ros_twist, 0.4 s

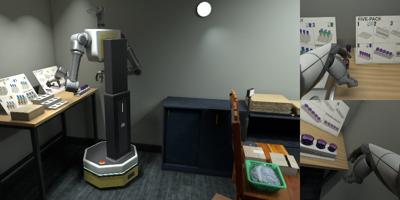R 446 -293 110, 21 0 -98, 98 -1 21, 53, tips 13 16 134, 26 85 135, 7 85 135, -11 44 71. L 511 226 138, 37 -40 -84, -76 -65 -3, 79, tips 11 -3 134, 26 -99 136, 7 -98 136, -11 -43 72. Base. Camera -1585 1520 665, 56 -78 -28, -81 -59 1

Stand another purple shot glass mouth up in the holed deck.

right_twist: {linear: {x: 0.000, y: 0.000, z: 0.000}, angular: {x: 0.00, y: 0.00, z: 0.00}}
right_gripper: {position: 0.053}
right_thumb: {thumb_x: 0.000, thumb_y: 0.000, thumb_z: 0.000}
right_index: {index_x: 0.000, index_y: 0.000, index_z: 0.000}
right_middle: {middle_x: 0.000, middle_y: 0.000, middle_z: 0.000}
right_ring: {ring_x: 0.000, ring_y: 0.000, ring_z: 0.000}
left_twist: {linear: {x: 0.005, y: 0.190, z: -0.044}, angular: {x: 0.00, y: 0.00, z: 0.52}}
left_gripper: {position: 0.079}
left_thumb: {thumb_x: 0.000, thumb_y: 0.000, thumb_z: 0.000}
left_index: {index_x: 0.000, index_y: 0.000, index_z: 0.000}
left_middle: {middle_x: 0.000, middle_y: 0.000, middle_z: 0.000}
left_ring: {ring_x: 0.000, ring_y: 0.000, ring_z: 0.000}
cmd_vel: {linear: {x: 0.000, y: 0.000}, angular: {z: 0.000}}
